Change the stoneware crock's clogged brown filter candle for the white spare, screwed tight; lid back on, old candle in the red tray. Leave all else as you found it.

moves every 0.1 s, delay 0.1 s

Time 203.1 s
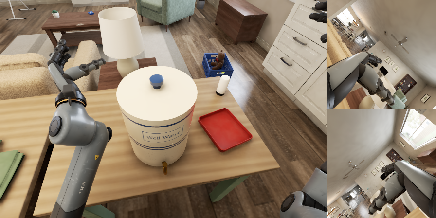C550 R586533341407494537537472588096t517487622i529606624m506607625r482607621e584615263 L441561353535489593592522468096t517513622i529394624m506393625r482393621e431626233

hold
R500497500 L500497500
R500491500e500491500 L500491500e500491500
R500484500e499483499 L500484500e500482498
R500477499e500478500 L500477499e500478500
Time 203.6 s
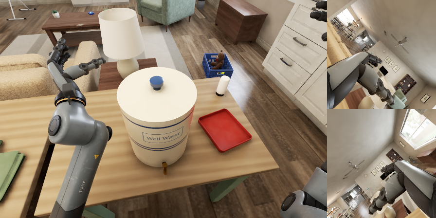C550 R586533341407494537537472589096t517487622i529606624m506607625r482607621e585616264 L441560353535489593592522468096t517513622i529394624m506393625r482393621e431628233

R500473499e503477502 L499473499e499479505
R500476500e502478501 L500476500e499480503
R500480501e500480500 L500480501e500480500
R500481500e499480500 L500481500e501480499
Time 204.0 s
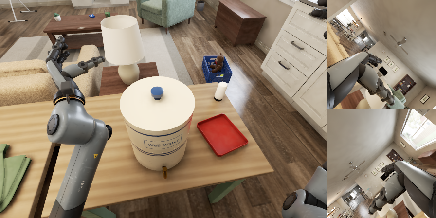C550 R586532341407494537537472589096t517487622i529606624m506607625r482607621e585615264 L441559353535489593592522468096t517513622i529394623m506393625r482393621e431627234

R500480499e500480500 L500480499e501480499
R500480499e500481499 L500481499e500480499
R500484500e498482498 L500484500e501480497
R499492500e496488497 L500491501e501485495
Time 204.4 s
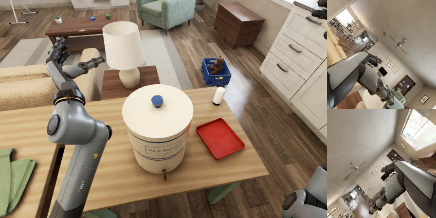C550 R586532341407494537537472588096t517487622i529606624m506607625r482607621e585615264 L441559353535489593592522468096t517513622i529394624m506393625r482393621e431627234

L500498500
R500500500
hold
hold
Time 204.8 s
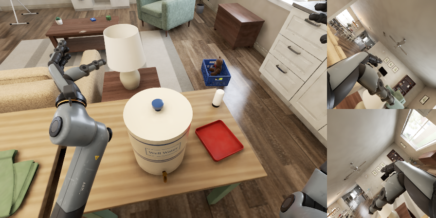C550 R586534341407494537537472588096t517487622i529606623m506607625r482607621e584615263 L441561353535489593592522468096t517513622i529394624m506393625r482393621e431626233

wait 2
Rr501487501
Rr503461495
Rr505440469
Rr504449452
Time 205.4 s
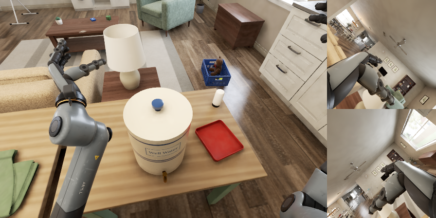C550 R586534341407494537537472589096t517487622i529606624m506607625r484591622e584615263 L441561353535489593592522468096t517513622i529394624m506393625r482393621e431626233

Rr501474453
hold
Rr500500491
Rt500501500i500499500m500499500r500500497 Lt500499500i500501500m500501500r500501500
